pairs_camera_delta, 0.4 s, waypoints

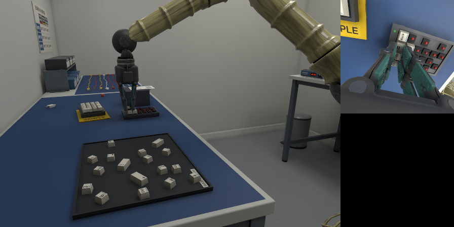R -160 -34 888, 1 96 28, 96 -9 27, 15. Camera 1129, -1 -96 -28

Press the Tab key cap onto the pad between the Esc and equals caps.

position x=+2 y=-1 z=+0 grip=+15
